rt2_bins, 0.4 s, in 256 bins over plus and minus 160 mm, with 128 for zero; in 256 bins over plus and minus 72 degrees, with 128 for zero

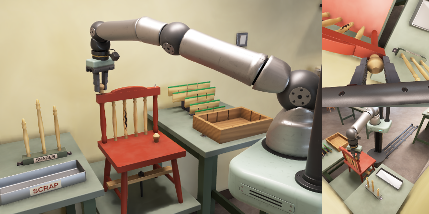R 768 111 287, 8 2 -100, -11 99 1, 28. Base. Camera -215 820 585, 65 -70 -30, -74 -68 -1

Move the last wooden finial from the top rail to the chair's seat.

0 128 128 137 128 128 131 203 128 128 128
